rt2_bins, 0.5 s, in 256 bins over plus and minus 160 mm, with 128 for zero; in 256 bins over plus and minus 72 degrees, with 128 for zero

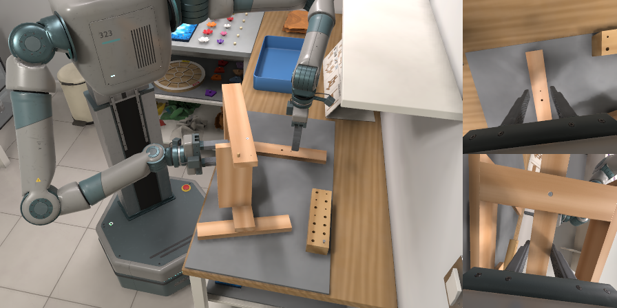R 429 183 958, 46 89 1, -6 2 100, 50. L 429 420 879, 0 0 -100, 72 -70 0, 55. Base. Camera 1152 -303 1818, -60 38 -71, 54 84 -1

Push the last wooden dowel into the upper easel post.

0 128 128 128 128 128 128 176 127 128 101 128 128 128 122 128 128 128
